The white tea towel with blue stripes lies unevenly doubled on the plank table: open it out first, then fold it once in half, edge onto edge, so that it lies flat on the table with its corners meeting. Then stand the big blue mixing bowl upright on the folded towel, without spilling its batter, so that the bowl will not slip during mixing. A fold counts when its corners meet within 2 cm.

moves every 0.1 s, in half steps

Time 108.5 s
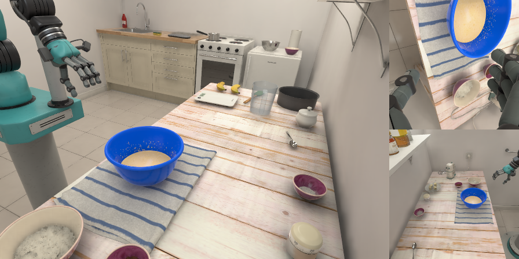C528 R424550400546586479578449464080t500452622i519546623m500547623r481547623

done
